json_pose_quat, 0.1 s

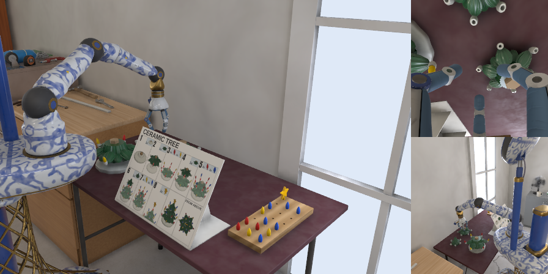R 558 275 881, 0 -12 -99, 94 -35 4, 60, tips 0 -38 147, 33 19 147, -33 19 147. Base. Camera 82 -1369 1514, 37 85 -37, 92 -39 1
{"arm": {"position": [0.558, 0.275, 0.881], "rotation": [0.051, 0.819, 0.570, -0.036], "gripper": 0.060, "thumb": [0.000, -0.038, 0.147], "index": [0.033, 0.019, 0.147], "middle": [-0.033, 0.019, 0.147]}, "base": [0.000, 0.000, 0.000]}

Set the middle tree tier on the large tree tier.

{"arm": {"position": [0.602, 0.252, 0.870], "rotation": [0.022, 0.840, 0.542, -0.015], "index": [0.033, 0.019, 0.146]}}
